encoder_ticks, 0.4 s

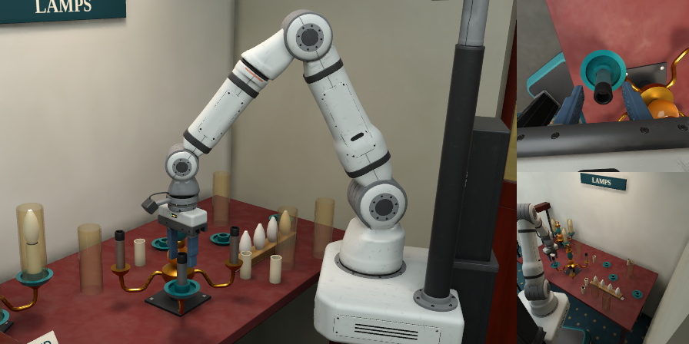R joints -17 22 121 1 37 136, 476 126 186, -1 0 -100, 87 -50 -1, 50. Torso joints 517. Camera 92 1384 809, 16 -94 -30, -98 -18 4
1858,2297,3430,2055,2468,3597,50,517

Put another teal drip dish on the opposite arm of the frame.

1898,2194,3361,2053,2640,3560,50,516
